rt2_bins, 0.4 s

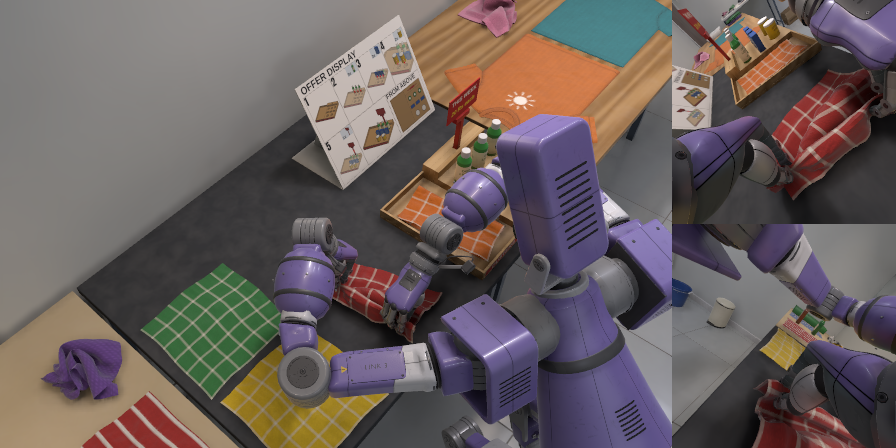R 296 220 47, -9 24 -97, -33 91 25, 0, tips 15 38 125, 21 50 126, 3 48 126, -12 47 122. L 464 282 46, -8 24 -97, -33 91 25, 0, tips 13 -41 125, 21 -53 126, 1 -50 127, -12 -47 122. Base. Camera -282 653 1256, 57 -29 -77, -48 -88 -3

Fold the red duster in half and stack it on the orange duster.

0 123 140 113 136 131 128 255 128 128 128 128 128 128 128 128 128 128 128 128 124 139 114 137 133 129 255 128 128 128 128 128 128 128 128 128 128 128 128 128 128 128
